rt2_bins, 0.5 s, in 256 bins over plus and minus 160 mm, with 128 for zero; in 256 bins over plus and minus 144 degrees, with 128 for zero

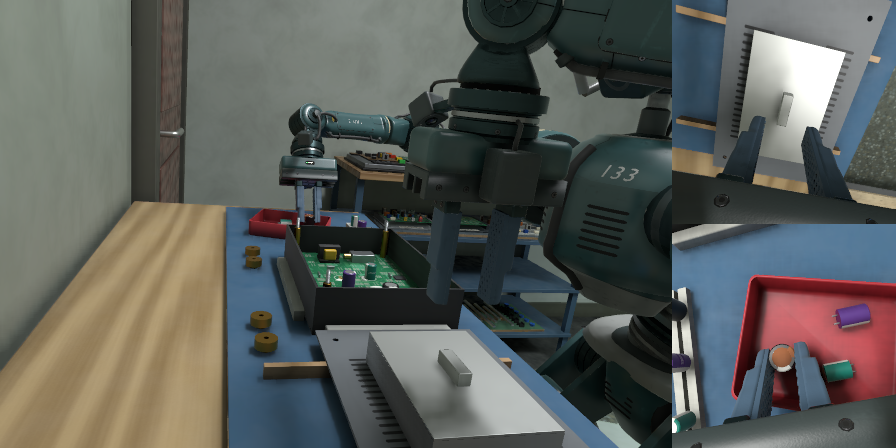R 482 -293 41, -1 52 -86, 100 1 -1, 20. L 456 299 137, 0 -1 -100, -100 -1 0, 34. Base. Camera 648 643 272, -22 -94 -24, -97 20 10

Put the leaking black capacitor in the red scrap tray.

0 128 128 126 128 128 128 255 128 130 128 129 128 128 175 128 128 128
